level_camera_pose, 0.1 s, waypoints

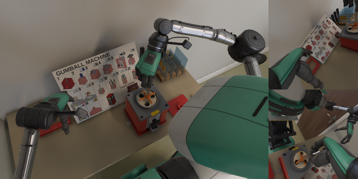R 67 615 446, 1 100 -1, -48 0 -88, 11, tips 15 33 124, 23 58 124, 6 60 125, -10 41 65, -21 40 59. L -227 609 300, -1 100 0, 9 0 -100, 96, tips 15 16 121, 21 -108 123, 4 -110 123, -13 -111 119, -28 -108 100. Base. Camera 925, 1 83 56, 100 -1 0
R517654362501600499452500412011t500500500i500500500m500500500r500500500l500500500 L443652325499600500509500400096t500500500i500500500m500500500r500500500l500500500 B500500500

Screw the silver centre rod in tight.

R517654362500600499418499443001t502523491i499491496m499490495r500500497l500500498 Lt501501500i500496497
